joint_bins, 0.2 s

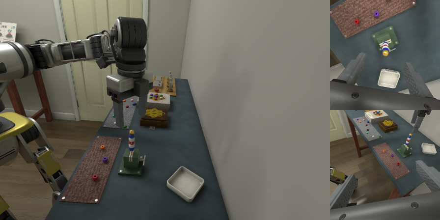R joints 54 62 -15 114 -56 84 -45, 376 -191 272, 15 84 -52, 96 -1 27, 110. L joints 103 12 -82 51 -86 106 -153, 561 100 190, 0 0 -100, 23 97 0, 70. Torso joints 393. Camera 789 -239 442, -32 81 -48, 91 41 9

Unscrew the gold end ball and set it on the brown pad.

128 128 128 128 128 128 128 255 123 132 127 136 127 123 131 81 128
